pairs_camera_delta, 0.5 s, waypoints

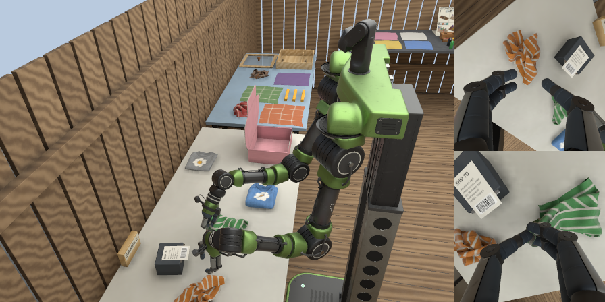R -83 327 1548, -13 79 61, 51 -47 72, 0, tips 0 -3 141, 12 5 143, -12 6 144. L -75 409 1300, -22 76 61, -54 -62 57, 40, tips 0 29 145, 12 -28 146, -12 -28 146. Base. Camera 1299, -7 -82 -56

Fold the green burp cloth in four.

R: position x=+1 y=+72 z=+19 rotation rx=-0.7 ry=+1.1 rz=-3.3 thumb thumb_x=+0 thumb_y=+12 thumb_z=-7 index index_x=+0 index_y=-11 index_z=-6 middle middle_x=+0 middle_y=-13 middle_z=-6 | L: position x=+13 y=+31 z=-2 rotation rx=-0.2 ry=-1.0 rz=-3.1 grip=+4 thumb thumb_x=+0 thumb_y=+2 thumb_z=+0 index index_x=+0 index_y=-2 index_z=+0 middle middle_x=+0 middle_y=-2 middle_z=+0 | base forward=+0 left=+0 turn_left=+0.0
